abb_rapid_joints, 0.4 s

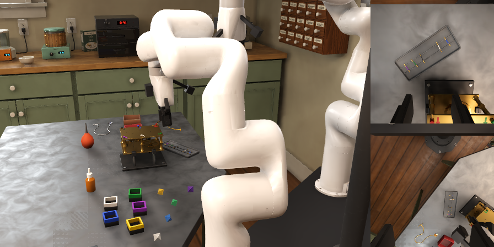R joints 56 -16 -18 94 -5 101 -142, 372 -124 338, 0 0 -100, 0 100 0, 89. L joints 39 19 -9 88 7 73 -97, 534 14 134, -4 -6 -100, -81 59 0, 49. Camera -314 905 561, 61 -71 -35, -76 -65 -1
T_ROB_R: MoveAbsJ [56.4,-15.7,-17.8,93.7,-4.8,101.2,-141.7], vmax, fine, tool0;
T_ROB_R: g_MoveTo 89.0;
T_ROB_L: MoveAbsJ [39.4,18.9,-8.7,88.4,6.9,73.3,-96.7], vmax, fine, tool0;
T_ROB_L: g_MoveTo 49.0;

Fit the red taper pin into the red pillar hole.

T_ROB_L: MoveAbsJ [39.6,18.6,-8.0,81.8,6.5,80.0,-95.0], vmax, fine, tool0;
T_ROB_L: g_MoveTo 50.0;
